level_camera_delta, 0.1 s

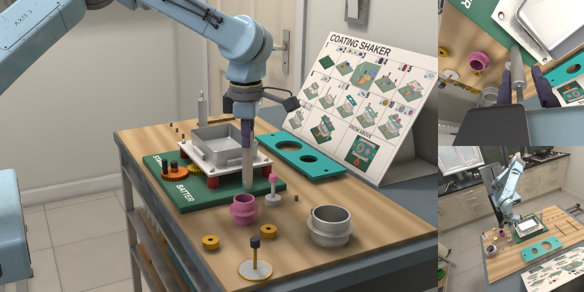R 46 367 923, 1 100 0, 23 0 97, 32. Camera 1367, -1 38 93, 100 2 0

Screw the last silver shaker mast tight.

R500500504500499500500
